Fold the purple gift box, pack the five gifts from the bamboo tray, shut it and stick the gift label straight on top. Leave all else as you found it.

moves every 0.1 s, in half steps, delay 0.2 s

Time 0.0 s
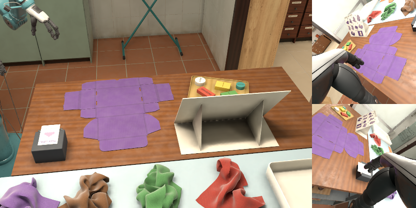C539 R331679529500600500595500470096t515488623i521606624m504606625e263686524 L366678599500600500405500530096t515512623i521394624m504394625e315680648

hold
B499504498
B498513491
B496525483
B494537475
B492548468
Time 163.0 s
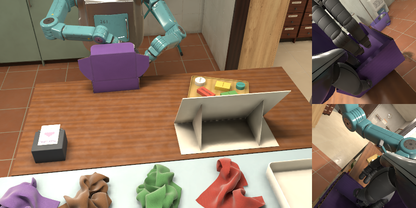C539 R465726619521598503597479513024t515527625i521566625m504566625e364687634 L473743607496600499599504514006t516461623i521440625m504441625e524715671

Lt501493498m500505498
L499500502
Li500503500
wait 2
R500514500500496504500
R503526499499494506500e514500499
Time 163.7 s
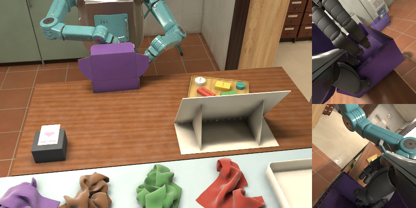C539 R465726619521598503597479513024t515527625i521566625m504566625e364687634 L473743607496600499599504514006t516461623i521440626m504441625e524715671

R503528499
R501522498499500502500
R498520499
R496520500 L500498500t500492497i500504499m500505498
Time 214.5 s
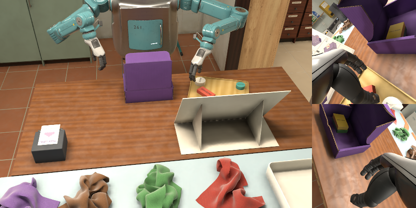C539 R425716599484597521559526423050t515514624i522579625m504579625e368699644 L549730591499600500557500582064t515493625i521414626m504414626e606688668

L547514455501536498500
L529508472498524499500
hold
hold
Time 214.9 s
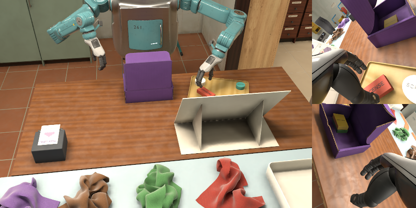C539 R425716599484597521559526423050t515514624i522579625m504579625e368699644 L559733582499600501576500565064t515493625i521414626m504414626e602690662

hold
hold
L501536498
L499568497501498498500
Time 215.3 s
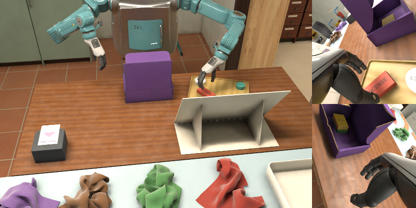C539 R425716599484597521559526423050t515514624i522579625m504579625e368699644 L559733581500600500578500563064t515493625i521414626m504414626e602690662

L499574497
L499554497
L500530500
hold
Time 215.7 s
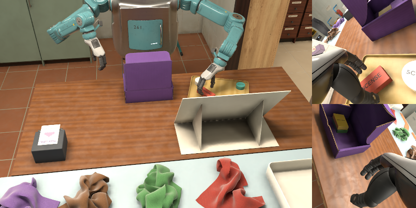C539 R425716599484597521559526423050t515514624i522579625m504579625e368699644 L559745581500600500577499564064t515493625i521414626m504414626e601695662

hold
Lt500498500i500501500m500503500
Lt500492500i500507500m500509500
Lt500489500i500511500m500512500
Lt500489500i500511500m500512500
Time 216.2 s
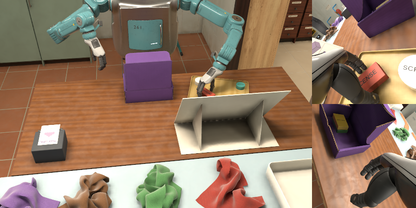C539 R425716599484597521559526423050t515514624i522579625m504579625e368699644 L559747581501600500577500564062t515492625i521414626m504415626e601696662

Lt500490500i500511500m500506500
Lt500492500i500506500m500506500
Lt500500499i500502499m500502499
Lt501494498i499505498m500504498
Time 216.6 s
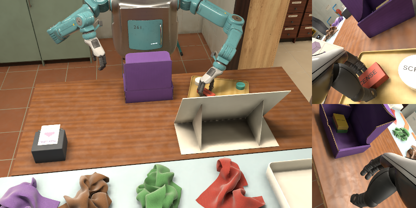C539 R425716599484597521559526423050t515514624i522579625m504579625e368699644 L559747581501600500577500564039t515481625i521427626m504427626e601696662

Lt501487497i499509498m501505498
Lt501484497
L500496500t501484497i500510498m500506499
L500478500e504484500
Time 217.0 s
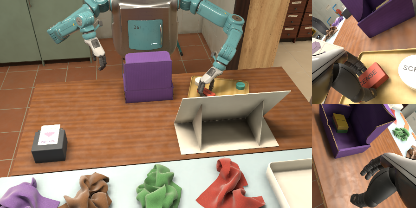C539 R425716599484597521559526423050t515514624i522579625m504579625e368699644 L559747581501600500577500564037t515481624i521429625m504428625e601696662

L500456500
L500444500
L500446500
L500466500
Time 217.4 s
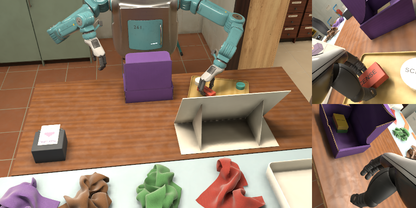C539 R425716599484597521559526423050t515514624i522579625m504579625e368699644 L559741581501600500577500564037t515480624i521429625m504429625e602692662

hold
hold
L500500500
hold
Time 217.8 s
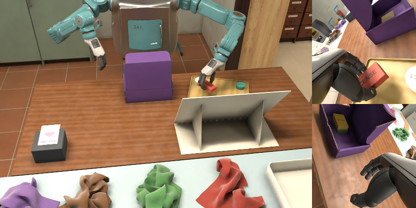C539 R425716599484597521559526423050t515514624i522579625m504579625e368699644 L559735581501600500577500564037t515480624i521429625m504429625e602691662

L490496510500492500500
L471490528499478502500
L456484542499466502500
L451482548499462502500
L451482548499462502500
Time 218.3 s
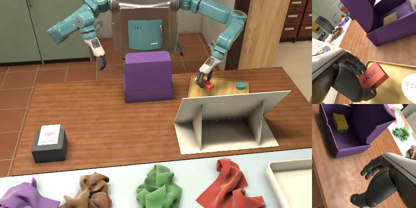C539 R425716599484597521559526423050t515514624i522579625m504579625e368699644 L554734586500600500568500574037t515480624i521429625m504429625e605689666

L452482546499462502500
L452482546500462500500
L452482546502462501500
L449484547502462501500
